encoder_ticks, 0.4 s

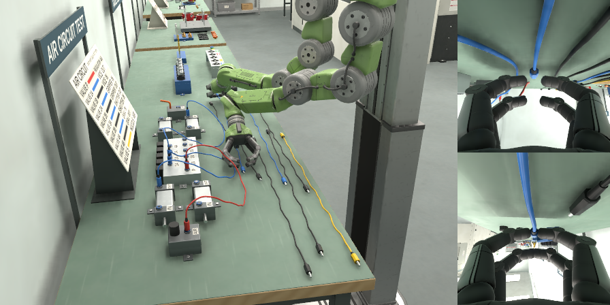R joints 49 -2 33 62 -22 -58 -27, 381 -719 36, 10 -81 -57, 99 12 0, 7, tips 19 -11 130, 18 13 131, -18 5 131, -18 -4 131. L joints -50 7 56 13 32 -158 113, 392 38 29, 1 81 -58, -100 2 1, 20, tips 18 18 131, 18 -18 131, -18 -18 131, -18 18 131. Torso joints 761. Base. Camera 613 1318 709, -12 -89 -44, -99 15 -4
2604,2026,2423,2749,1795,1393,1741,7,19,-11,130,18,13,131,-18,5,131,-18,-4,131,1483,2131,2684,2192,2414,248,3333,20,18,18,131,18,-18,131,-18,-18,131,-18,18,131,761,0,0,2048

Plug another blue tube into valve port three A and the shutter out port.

2604,2025,2423,2750,1795,1393,1741,0,19,7,118,18,-15,110,-18,-22,108,-18,23,107,1481,2155,2627,2206,2387,277,3321,0,18,12,131,18,-11,131,-18,-12,131,-18,11,131,761,0,0,2048
